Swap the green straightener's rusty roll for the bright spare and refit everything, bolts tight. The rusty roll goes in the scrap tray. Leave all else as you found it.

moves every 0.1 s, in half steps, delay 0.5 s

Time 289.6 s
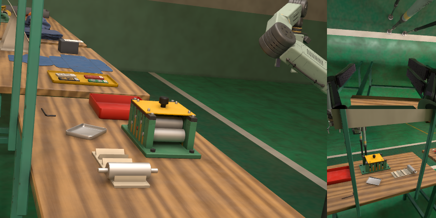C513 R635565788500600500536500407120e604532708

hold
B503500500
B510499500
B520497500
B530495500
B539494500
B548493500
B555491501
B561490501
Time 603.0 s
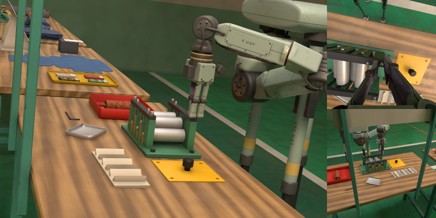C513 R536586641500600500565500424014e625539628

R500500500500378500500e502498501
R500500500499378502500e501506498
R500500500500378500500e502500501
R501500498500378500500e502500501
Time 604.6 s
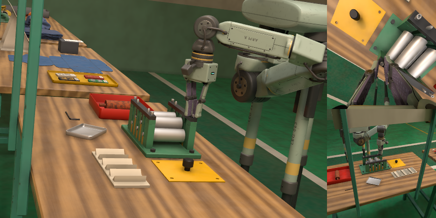C513 R537586641500600500410500543014e626537629

R500500500500384500500e500492504
R500500500500424500500
hold
hold
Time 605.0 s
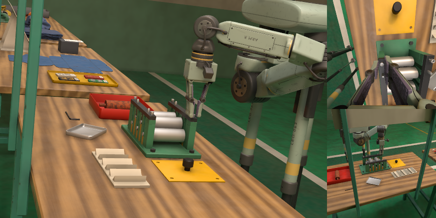C513 R537586641500600500410500456014e626536629

hold
R500500500500548500493e492532482
R500500500500596500500
R501500498500620500500e485556470
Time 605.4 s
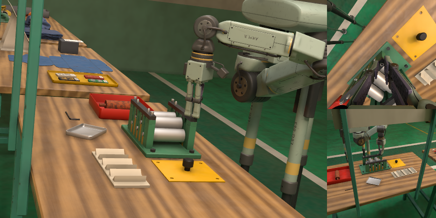C513 R537586641500600500456500410014e626535630

R501500498498622499500e490532482
R501500498498620499500e496508495
R501502498500622500500e501496503
R501502498500620500500e500502500
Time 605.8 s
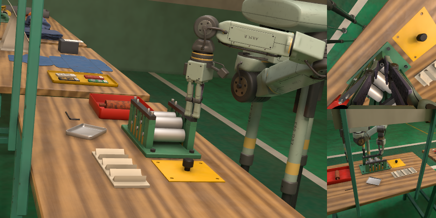C513 R537586641500600500438500422011e625541627

R501502498500622500500e498504499
R500502500500620500500e499498502
R500502500500618500500e497500501
R500502500498618499500e495504497
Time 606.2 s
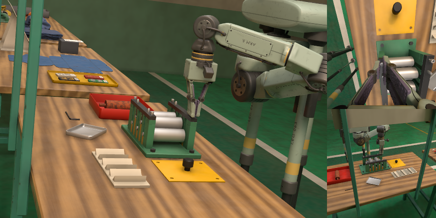C513 R537586641500600500400500498006e624544625

R500502500498620499500e498500499
R500502500501620498500e500498500
R500502500501622498500e497504498
R500502500500620500500e498502499
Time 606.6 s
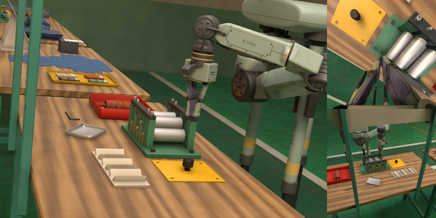C513 R537586641499600500435500576006e624545625

R500502500500620500500e502496501
R502502501500618500500e498502499
R502502501498618499500e498502499
R502502501498620499500e499496502
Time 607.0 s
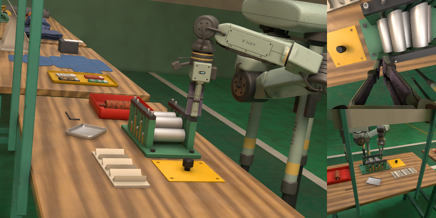C513 R536586641500600500516500599005e623545624

R502502501500622500500e499500502
R502502501501620498500e499506497
R502502501501620498500e500500500
R502502501498620499500e502498501
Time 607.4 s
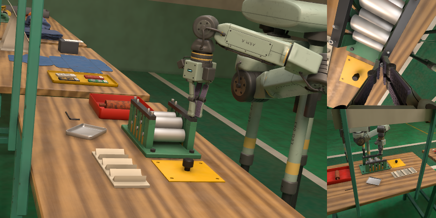C513 R536586641499600500586500552005e623545624

R503502499500620500500e503504499
R503502499500622500500e500502500
R503502499500616500500e497516493
R503502499498584499500
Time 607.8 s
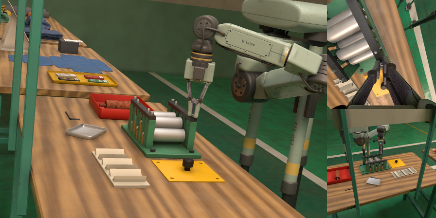C513 R536586641500600500594500467005e623545624

R501502498498542499508
R501502498500472500500
R501502498500412500500e516452524
R500500500501382498500
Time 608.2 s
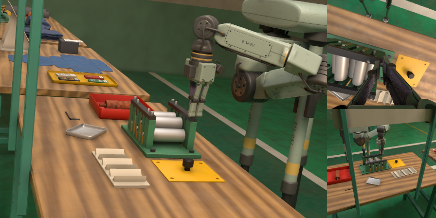C513 R536586641499600500536500407005e623547624

R498498499500378500500
R498498499500374500500e511462521
R500500500499376502500e504492505
R500500500499378502500e500510496
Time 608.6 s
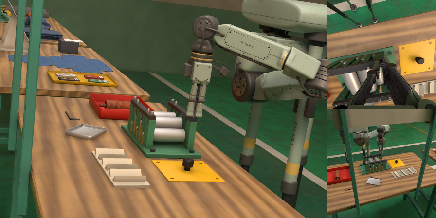C513 R537586641500600500527500404013e623545625

R499500497502380501500e500502500
R499500497502378501500e502500501
R501500498500380500500e501502498
R502500501500378500500e499506497
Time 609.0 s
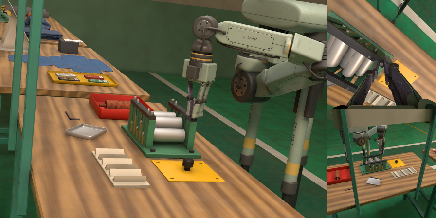C513 R536586641500600500592499461014e625536629

R500500500500378500500e501496503
R500500500500378500500e501496503
R503500499500378500500e502502501
R502500501500378500500e501506498
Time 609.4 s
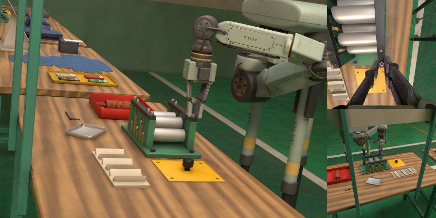C513 R536586641500600500589500546014e625537629

R502500501500376500500e501496503
R500500500500378500500e501494503
R500500500500376500500e500500500
R500500500500378500500e499506497
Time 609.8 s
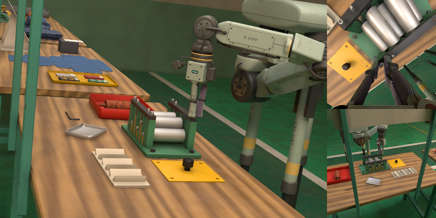C513 R536586641500600500520500598014e625537629

R500500500500376500500e500508496
R502500501500378500500e502498501
R501500503500380500500e501496503
R499500502500376500500e498502499
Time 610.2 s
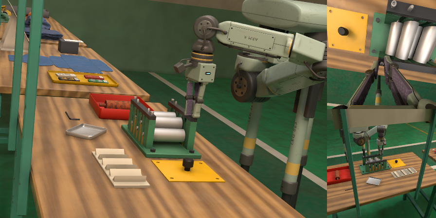C513 R537586641500600500436500577014e626536629

R499500502500376500500e498504496
R500500500500378500500e501494503
R500500500500386500500e501494503
R500500500500428500500e500500500
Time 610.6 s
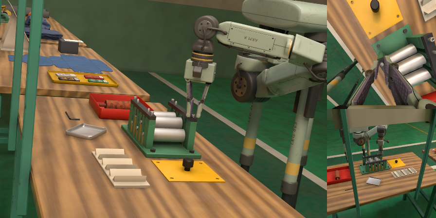C513 R537586641500600500400500499014e626536629

R498500499500470500500
hold
R500500500
R502500501500510500493
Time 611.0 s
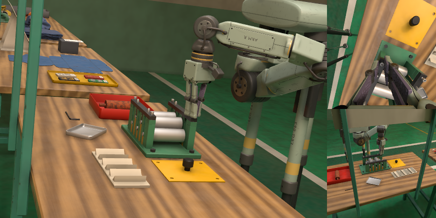C513 R537586641500600500438500422014e626536629

R500500500500550500500
R500500500500594500500e485556470
R500500500500614500500e488544477
R500500500500620500500e493522489
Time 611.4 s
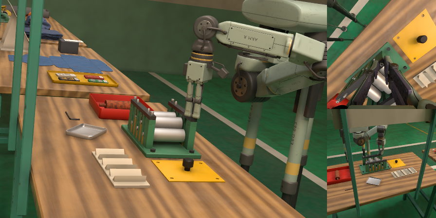C513 R537586641500600500457500410014e626536629

R500500500500618500500e498508496
R500500500500618500497e500500500
R500500500500620500500e502498501
R501500498500622500500e498504499
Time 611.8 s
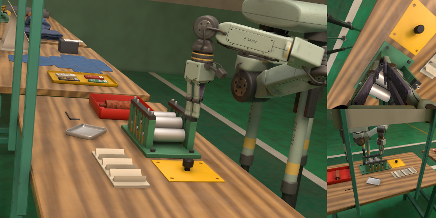C513 R537586641500600500422500438008e624544625

R500500500500622500500e498502499
R500500500500620500500e499496502
R500500500500620500500e498502499
R500500500500618500500e498504499
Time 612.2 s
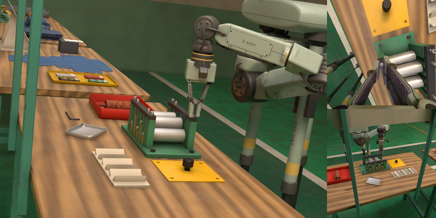C513 R537586641500600500402500519007e624545625

R500500500500622500500e500500500
R500500500500622500500e498500499
R499500502500620500500e497502498
R499500502501620498500e498498499
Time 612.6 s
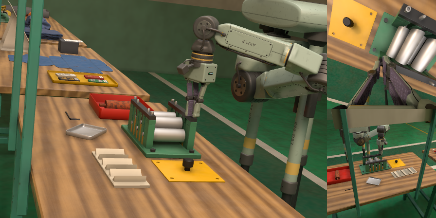C513 R537586641500600500452500588005e623545625

R501500503501620498500e496498500
R502500501498620499500e498502499
R502500501500620500500e500500500
R502500501500622500500e501496503
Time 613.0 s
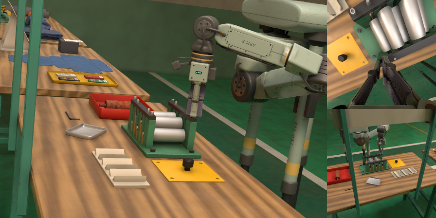C513 R536586641499600500537500593005e623545624

R502500501500620500500e504492505
R502500501498622499500e502498501
R503500499498620499500e503496502
R503500499500620500500e501496503
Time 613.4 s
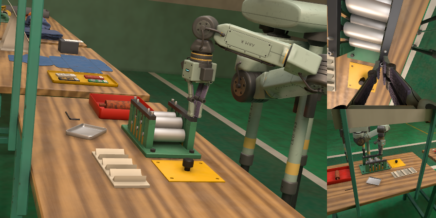C513 R536586641500600500595500531005e623545624

R503500499500622500500e498510496
R503500499500616500500
R503500499498582499500e487536483
R501500498498540499508
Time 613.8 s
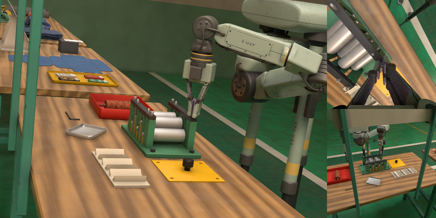C513 R536586641500600500585500447005e623545625

R501500498500472500500
R501502498500412500500e519452523
R500500500500384500500
R498500499500376500500
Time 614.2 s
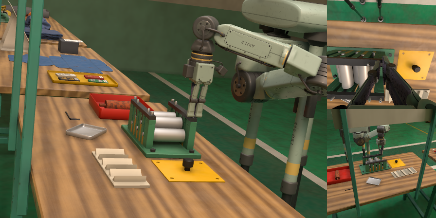C513 R536586641500600500517500401005e621550622

R498500499500376500500e510460522
R499500497500378500500e506484510
R500500500500378500500e501490505
R500500500499380502500e503496502
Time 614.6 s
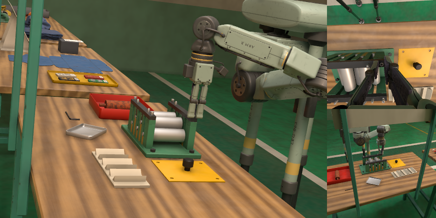C513 R537586641500600500546500411014e624542626

R500500500499378502500e502506497
R501500498502378501500e502508497
R501500498502376501500e501506498
R501500498500376500500e501498503
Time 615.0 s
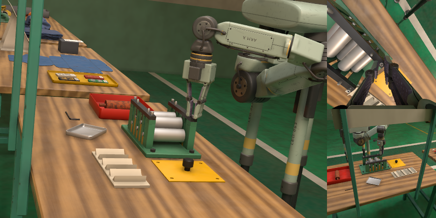C513 R536586641500600500598500481014e625536629

R500500500500376500500e500502500
R500500500500378500500e500500500
R502500501500378500500e501504498
R502500501500376500500e502496504
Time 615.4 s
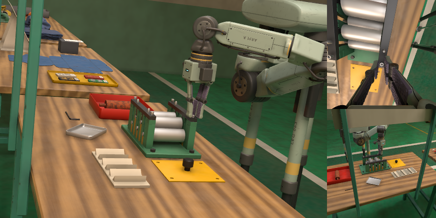C513 R536586641500600500577500564014e625537629

R502500501500376500500e502500501
R502500501500376500500e499498502
R500500500500380500500e498502499
R500500500500380500500e501496503
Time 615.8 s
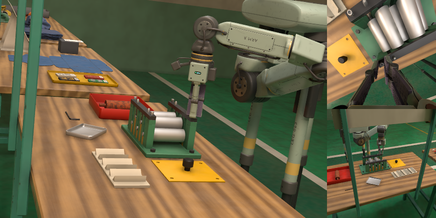C513 R536586641500600500499500600014e625537629

R500500500500378500500e500498500
R502500501500374500500e498506496
R499500502500378500500e499504497
R499500502500378500500e498500499
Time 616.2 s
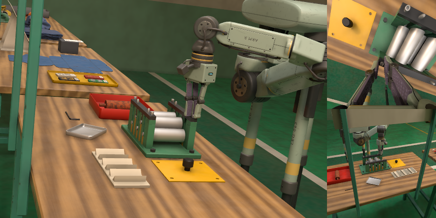C513 R537586641500600500421500561014e626537629

R500500500500378500500e499496502
R500500500500384500500e500492504
R500500500500426500500
hold
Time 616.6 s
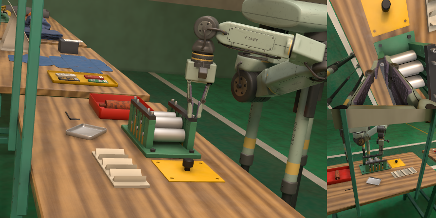C513 R537586641500600500403500477014e626537629

R500500500500496500500
R500500500500500500500
hold
R500500500500508500493
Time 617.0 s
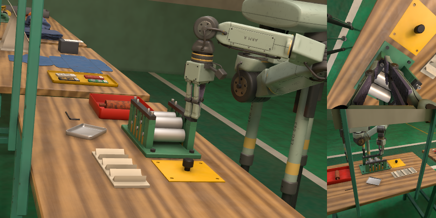C513 R537586641500600500451500413014e626535630

R500500500500548500500e493534480
R500500500500592500500
R500500500500618500500e486552473
R500500500500620500500e490530485
R500500500500620500497e498508496
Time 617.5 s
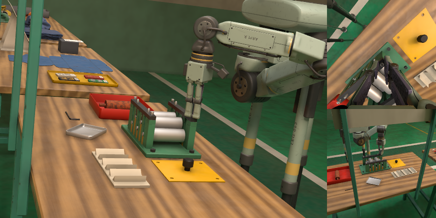C513 R537586641500600500455500410014e626535630

R500500500500622500500e502498501
R502500501500622500500e498504499
R500500500500620500500e498504499
R500500500500618500500e499496502
